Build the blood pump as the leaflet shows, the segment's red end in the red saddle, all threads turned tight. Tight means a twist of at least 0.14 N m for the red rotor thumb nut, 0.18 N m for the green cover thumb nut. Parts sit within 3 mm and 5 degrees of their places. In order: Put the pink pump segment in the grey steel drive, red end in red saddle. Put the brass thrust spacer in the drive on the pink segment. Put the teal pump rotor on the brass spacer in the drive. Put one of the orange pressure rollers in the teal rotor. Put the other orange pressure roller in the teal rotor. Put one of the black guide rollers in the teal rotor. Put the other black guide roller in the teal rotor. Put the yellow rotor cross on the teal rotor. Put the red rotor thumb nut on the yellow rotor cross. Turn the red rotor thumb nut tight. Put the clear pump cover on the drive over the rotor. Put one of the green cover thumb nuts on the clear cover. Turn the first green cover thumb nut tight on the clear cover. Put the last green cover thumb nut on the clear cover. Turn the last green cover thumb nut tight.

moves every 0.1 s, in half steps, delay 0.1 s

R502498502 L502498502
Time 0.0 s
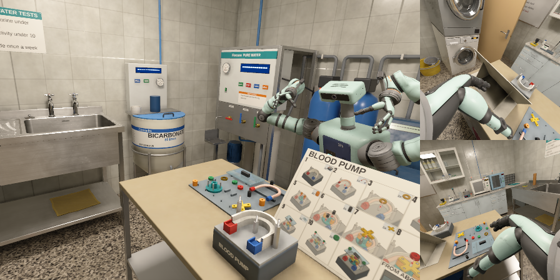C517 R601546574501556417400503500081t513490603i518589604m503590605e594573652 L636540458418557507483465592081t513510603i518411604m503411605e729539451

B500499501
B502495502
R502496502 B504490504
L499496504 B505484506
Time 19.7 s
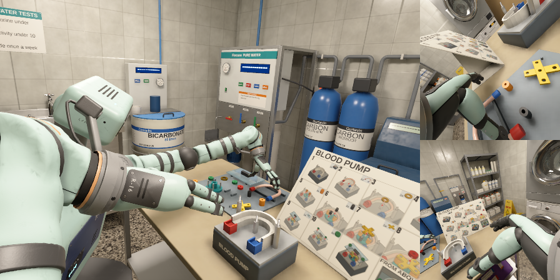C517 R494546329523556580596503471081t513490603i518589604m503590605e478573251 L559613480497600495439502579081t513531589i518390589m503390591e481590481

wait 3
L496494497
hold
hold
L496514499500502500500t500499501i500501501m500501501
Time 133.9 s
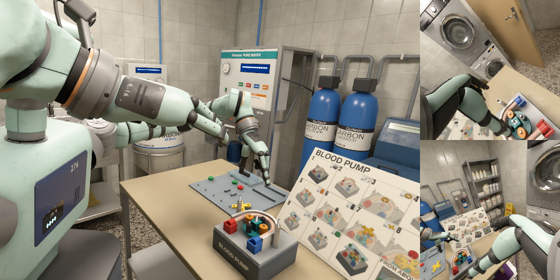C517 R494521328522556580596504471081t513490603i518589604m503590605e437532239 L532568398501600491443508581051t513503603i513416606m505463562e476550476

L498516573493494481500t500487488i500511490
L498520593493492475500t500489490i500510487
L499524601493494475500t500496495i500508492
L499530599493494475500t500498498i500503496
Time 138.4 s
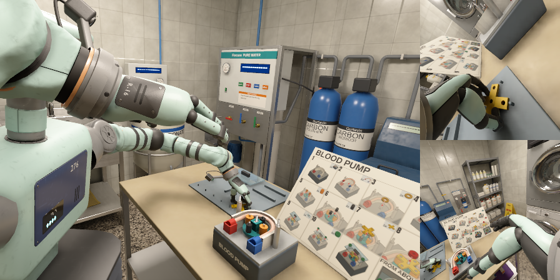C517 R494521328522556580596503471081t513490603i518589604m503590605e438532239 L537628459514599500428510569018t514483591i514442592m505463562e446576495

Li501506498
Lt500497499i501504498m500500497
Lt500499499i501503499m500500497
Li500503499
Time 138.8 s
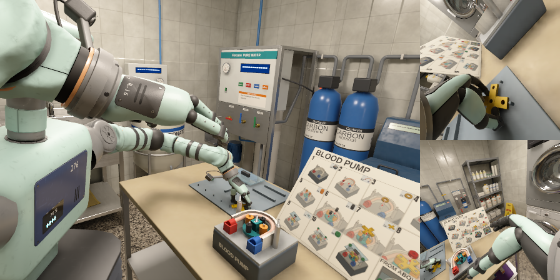C517 R494521328522556580596503471081t513490603i518589604m503590605e438532239 L537628459513599500428510569017t514482591i514442592m506463559e446576495

Lm500500497
hold
hold
L498490500
L498480500
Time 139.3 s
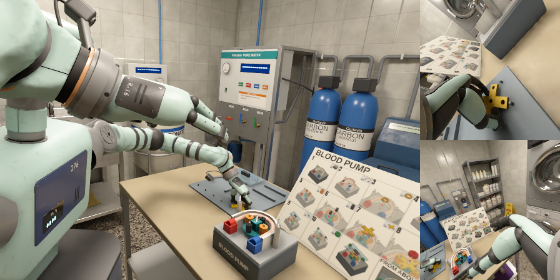C517 R494521328522556580596503471081t513490603i518589604m503590605e438532239 L537628459513599500428510569017t514482591i514442592m506463556e446575495

L498472498
L497464496
L499444490500496502500
L499426478498490502500
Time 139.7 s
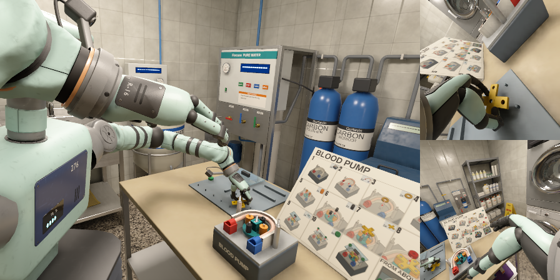C517 R494521329522556580596503471081t513490603i518589604m503590605e438532239 L537621458513599501428509568017t514482591i514442592m506463556e446571496

L499416464499482504500m500500501
L500412452499476506500t500498499i501504498m500499500
L501410445499476506500i501505498m500499499
L500414439499474506500t500497499m500499498
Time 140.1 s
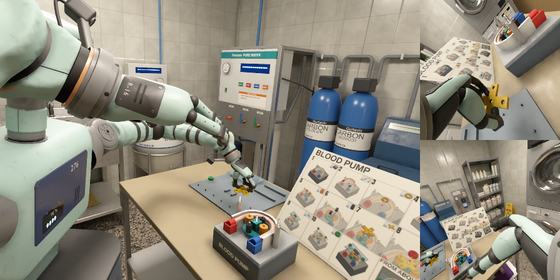C517 R494521328522556580596503471081t513490603i518589604m503590605e438532239 L537603450510600502418507557017t514482591i514442592m506463556e450561495

L501426429499474506500i501506498m500500498
L501438419497474504500t500496498
L500456411497476504500m500500499
L499472403499478504500
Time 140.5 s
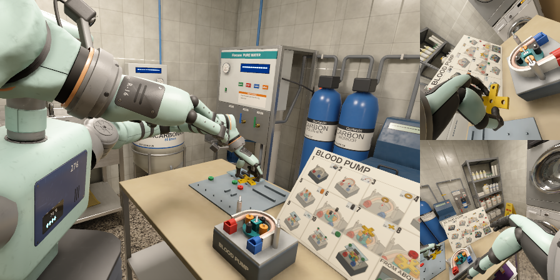C517 R494521328522556580596503471081t513490603i518589604m503590605e438532239 L538589433505600502408504540017t514482591i514442592m506462554e461556489

L501486399499478504500m500500499
L501494399497480504500
L499500403497482504500
L499508413499484504500
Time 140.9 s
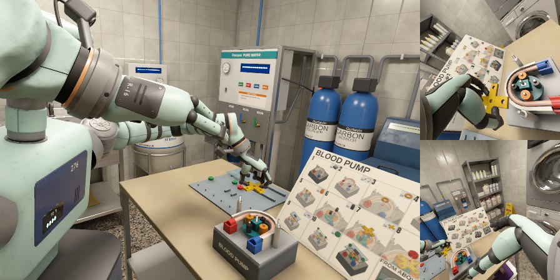C517 R494521328522556580596504471081t513490603i518589604m503590605e438532239 L538587411501600501403501525017t514482591i514442592m506462553e476556476

L498522438500488502500
L497534464498492500500
L498536486498496500500t500497498i501506498
L498532498t499499499i500504499
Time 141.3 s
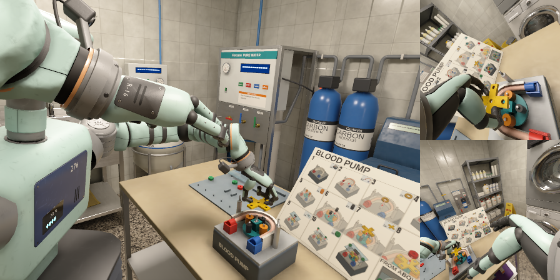C517 R494521328522556580596504471081t513490603i518589604m503590605e437532239 L538593399499600501401499517017t514482591i514442592m506462553e482559469

L498518502t499500499i500503499m500500502
hold
Lm500500502
Lm500500502
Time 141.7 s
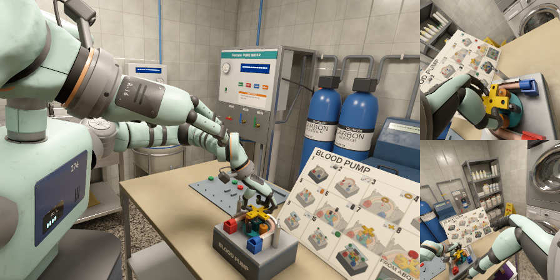C517 R494521328522556580596503471081t513490603i518589604m503590605e437532239 L538596399499600501401499517018t514482590i514442592m506462554e482560469

hold
hold
L496498503
hold
hold
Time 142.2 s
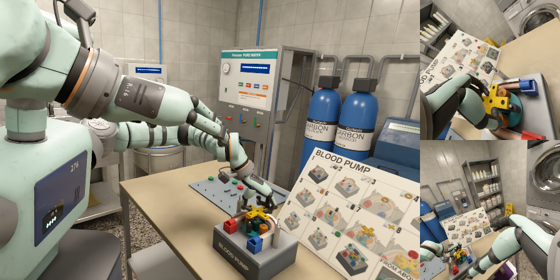C517 R494521328522556580596504471081t513490603i518589604m503590605e437532239 L538596399499600501401499517018t514482590i514442592m506462556e481560469

hold
L498498500
L498502500500502498500
L498506502
L498506502498500498500
L498506500
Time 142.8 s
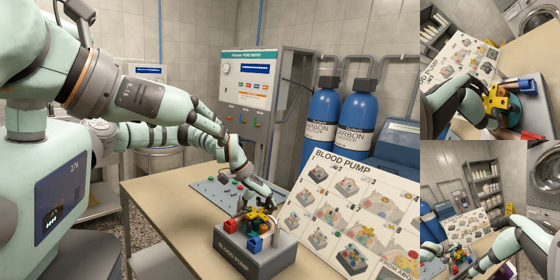C517 R494521328522556580596504471081t513490603i518589604m503590605e437532239 L538598399500600501402500517018t514482590i514442592m506462556e481562470

L498506500
L498506502
L498508502
L498508500
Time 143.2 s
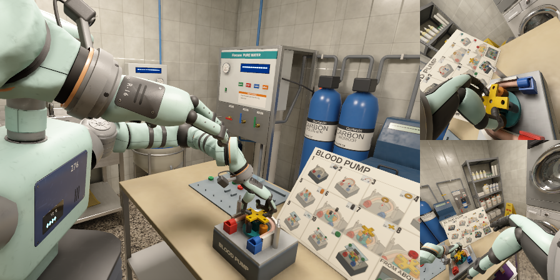C517 R494521328522556580596504471081t513490603i518589604m503590605e437532239 L538600399500600500401500517018t514482590i514442592m506462556e481563470

L496508501
L496508501
L498506502
L498504502
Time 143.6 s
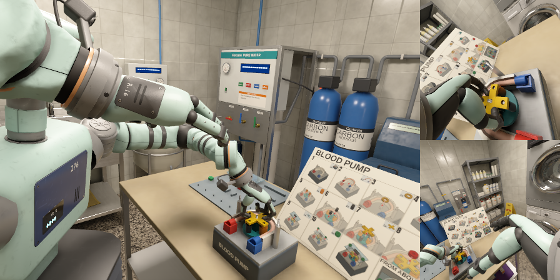C517 R494521328522556580596504471081t513490603i518589604m503590605e437532239 L538602399500600500402500517018t514482590i514442592m506462556e481564470

L498500500
hold
hold
Li500502499
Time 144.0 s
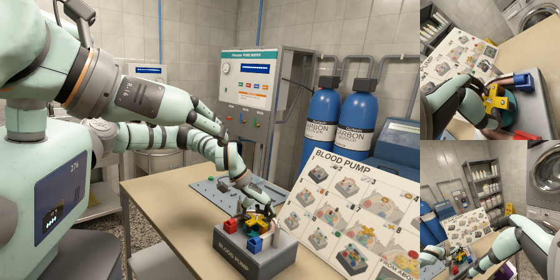C517 R494521328522556580596504471081t513490603i518589604m503590605e437532239 L538603399500600500402500517018t514482590i514442592m506462556e481565470

Li500501500
Lt500501500i500499500
Lt500502500
Lt500503500i500498500
Lt500503500i500497500
Lt500501500
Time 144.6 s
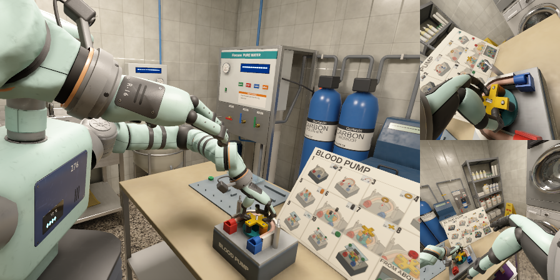C517 R494521328522556580596504471081t513490603i518589604m503590605e437532239 L538603399500600500401500517022t513485590i514440592m506462556e481565470

Lt500499500i500497500m500501503
L498496500t500499500m500501504
L498482500m500500505
L498466502
L498448502m500500502
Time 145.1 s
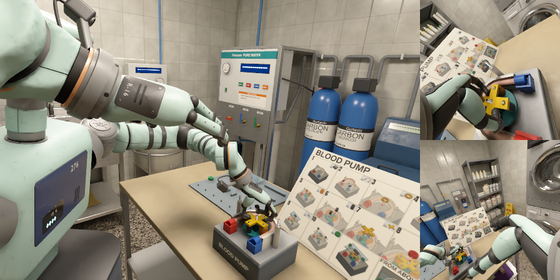C517 R494521328522556580596504471081t513490603i518589604m503590605e437532239 L538601399500600500402500517022t513485590i514437592m506463560e481562470

L496436501m500500501
L496436501
L498444500
L498458500m500500501
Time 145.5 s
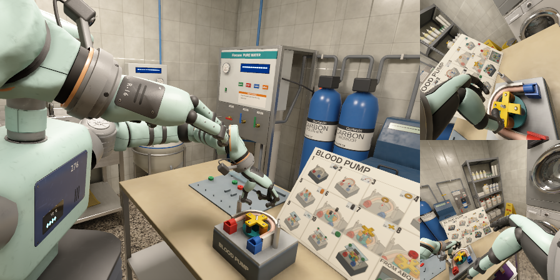C517 R494521328522556580596503471081t513490603i518589604m503590605e437532239 L538588399501600500402501517022t513485590i514437592m506463562e481555469

L498474500
L498486502
hold
hold
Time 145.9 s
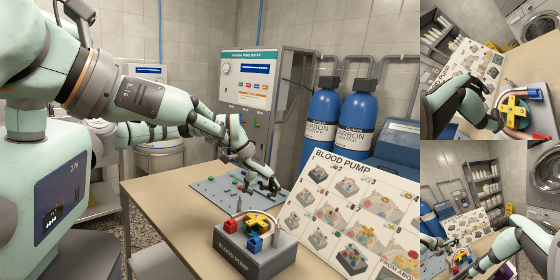C517 R494521328522556580596504471081t513490603i518589604m503590605e437532239 L538583399500600500401500517022t513485590i514437592m506463563e482553469

hold
Lt500500501i499499501
Lt500504507i500494508m499500510
Lt501513513i502484513m498490528
Lt502521512i505478510m499465539
Lt500521506i504484504m500454532
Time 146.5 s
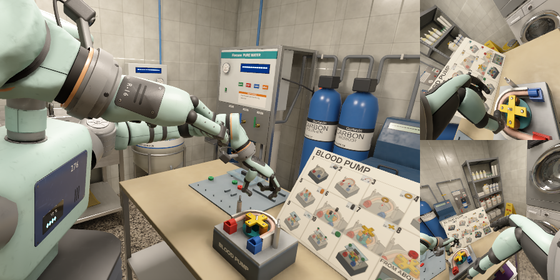C517 R494521328522556580596504471081t513490603i518589604m503590605e437532239 L538584399500600500401500517038t514493601i514425603m504460582e482553469

Lt499513501i505493501m502458515
Lt498506499i503496500m502476502
Lm501489499
hold
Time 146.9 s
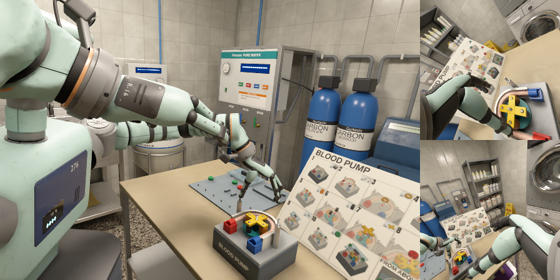C517 R494521328522556580596504471081t513490603i518589604m503590605e437532239 L538584399500600500401500517081t514509604i519412605m505415606e482553469

hold
L498498516497496496500t500495501i500505501m500506500
L497498537495492491500t500489501i500511501m500512500
L496496559490484485500t500488501i500510500m500512500
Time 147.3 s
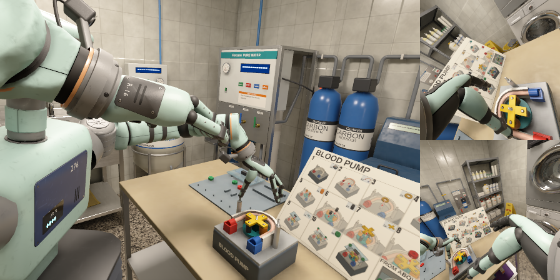C517 R494521328522556580596504471081t513490603i518589604m503590605e437532239 L538584401502600499401503515080t513507604i520416606m505414605e479554473

L496496577485480482500t500488500i500506499m500512500
L496498587485478480500t500489500i500506499m500512500
L494500594485474480500t500489500i500510500m500512500
L497506595485472480500t500495500i500511500m500505500
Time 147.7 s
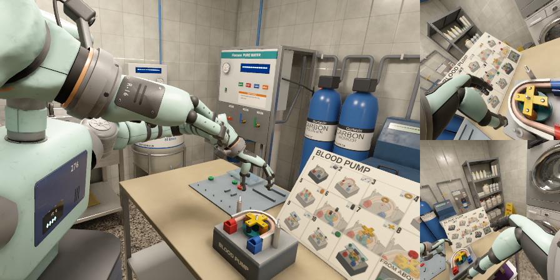C517 R494521328522556580596503471081t513490603i518589604m503590605e437532239 L538583418518598490402517499052t513493605i520427606m505430605e465555487

L497512595485472482500t500496500i500504500m500505500
L497518595488470483500t500497500i500504500
L497524597490466485500t500497500
L497530597490466489500i500503500
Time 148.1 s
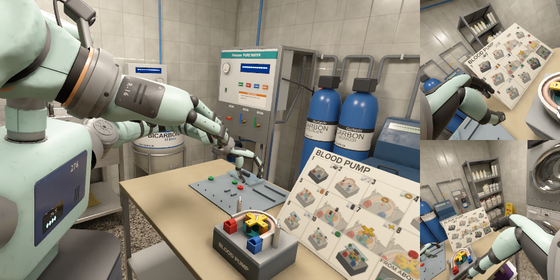C517 R494521328522556580596504471081t513490603i518589604m503590605e438532239 L538587440534593485408529474039t513487605i520435606m505436605e449554496

L499534597493466493500t500492499i500505499m500504499
L499538599494466499500t500499500i500500499m500499500
L499542599493468505500i500499500m500499500
L501544597494470513500
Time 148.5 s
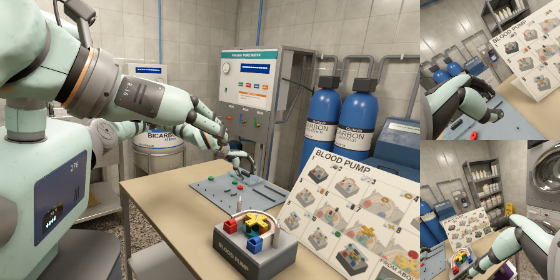C517 R494521328522556580596504471081t513490603i518589604m503590605e438532239 L539596462540591489419529450033t513483604i520438605m505438605e441554499

L501544595494472519500
L500546593495476525500
L502546591496478529500e516510496
L503542580496480527500e521512493
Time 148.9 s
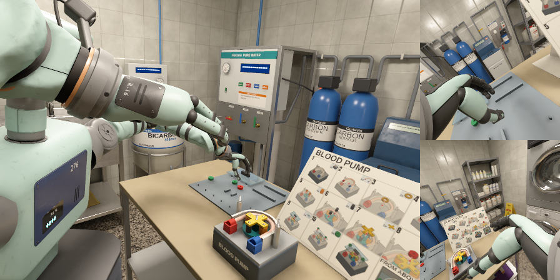C517 R494521328522556580596503471081t513490603i518589604m503590605e438532239 L539607483527596491427514433036t513485605i520437605m505436605e442555499

L503534568495484523500
L500522548496488515500
L497514527499492508500
L497502510
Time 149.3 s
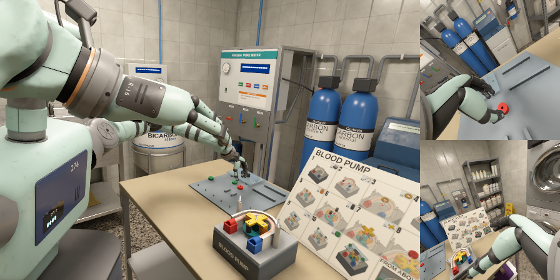C517 R494521329522556580596503471081t513490603i518589604m503590605e437532239 L539614497513599489434501425036t513485605i520437605m505436605e445557497

L498498500500500502500
R498498498
hold
hold
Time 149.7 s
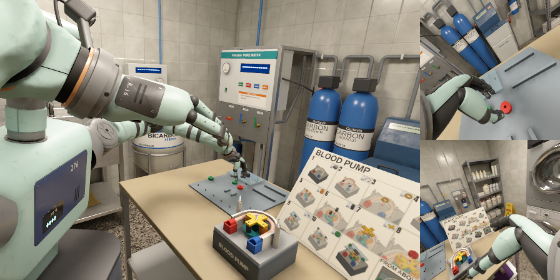C517 R494521329522556580596503471081t513490603i518589604m503590605e438532239 L539615497512599490434500425036t513485605i520437605m505436605e445558497

hold
hold
L500496498
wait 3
L499512496
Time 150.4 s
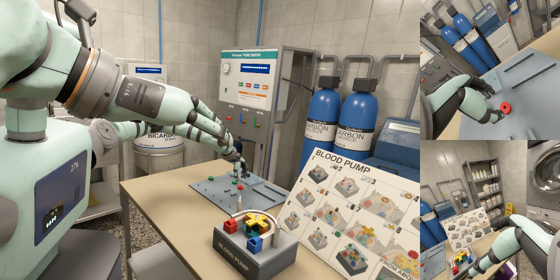C517 R494521329522556580596503471081t513490603i518589604m503590605e438532239 L539615497512599490434500425036t513485605i520437605m505436605e446558497

L499526496
L499530496
L501528496
L501524496
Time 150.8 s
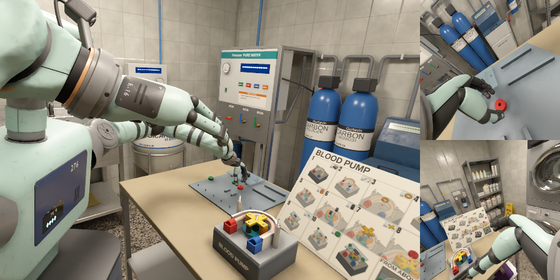C517 R494521329522556580596503471081t513490603i518589604m503590605e438532239 L540621497511599490434500425036t513485605i520437605m505436605e446560497

L499518496
L497510496
hold
hold
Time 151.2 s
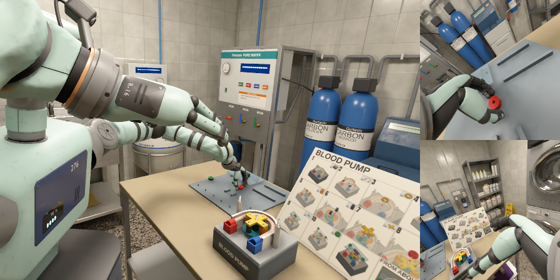C517 R494521329522556580596503471081t513490603i518589604m503590605e438532239 L540625496512599489434500425036t513485605i520437605m505436605e447563496

Lt500497500i500503500m500503500
Lt500494500i500505500m500505500
Li500505500m500505500
Lt500495500i500506500m500505500
Lt500495500i500506500m500505500
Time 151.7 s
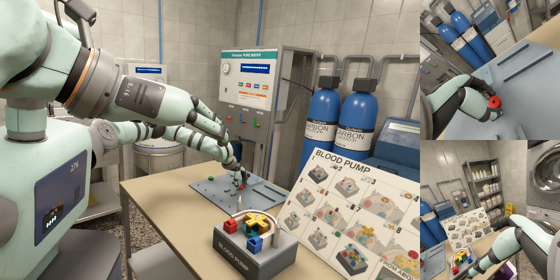C517 R494521329522556580596503471081t513490603i518589604m503590605e438532239 L540625496512599490434500425025t513479605i520442606m505442605e447563496

Lt500495500i500506500m500505500
Lt499500500i500501500m500505500
Lt500496499i500503499m500501499
Lt501489497i499505498m500503498
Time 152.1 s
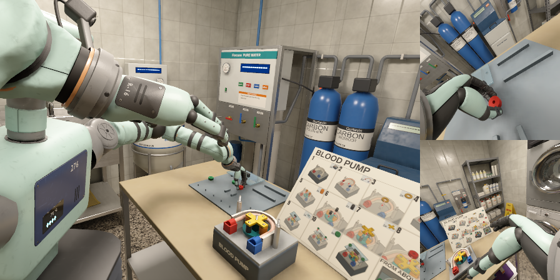C517 R494521329522556580596503471081t513490603i518589604m503590605e438532239 L540625496512599490434500425021t513479605i520445606m505445606e447563496

Lt501484495i499507498m500505497
hold
Li499508498m499507498
hold
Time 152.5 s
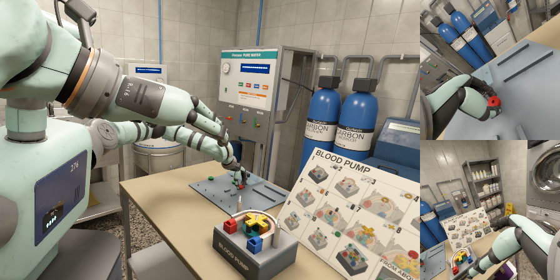C517 R494521329522556580596503471081t513490603i518589604m503590605e438532239 L540625496512599490434500425018t513476604i520446605m505445605e447563496

Lt502486496
hold
L498494500t502485496
L498478500i499508497m500508497
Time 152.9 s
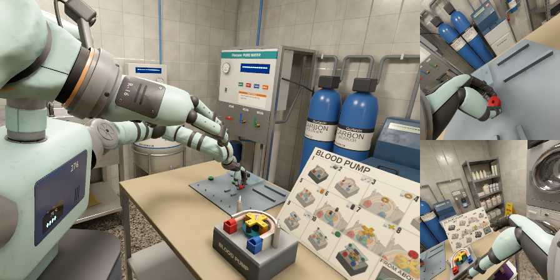C517 R494521329522556580596503471081t513490603i518589604m503590605e438532239 L540625496512599490434500425018t513476604i520446605m505445605e447563496

L499460496t501484495
L497446480
L497434462502502500500
L498436438502506500500
